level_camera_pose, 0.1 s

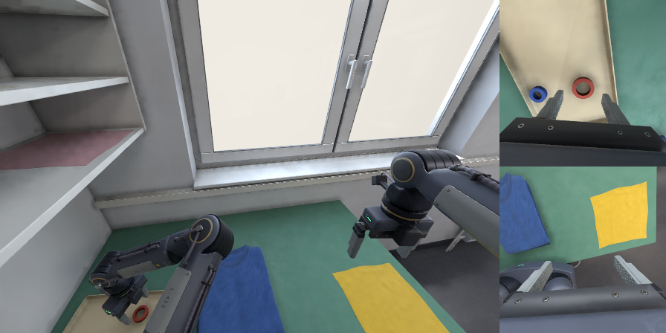R 301 378 265, 0 100 0, 100 0 1, 110. L -385 709 288, 0 100 0, 25 0 97, 68. Base. Camera 770, 0 49 87, 100 0 0
R575595316500600500600500501110 L404677322500600500525500597068 B500500500

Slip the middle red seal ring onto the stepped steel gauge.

L404679322500600500525500597055
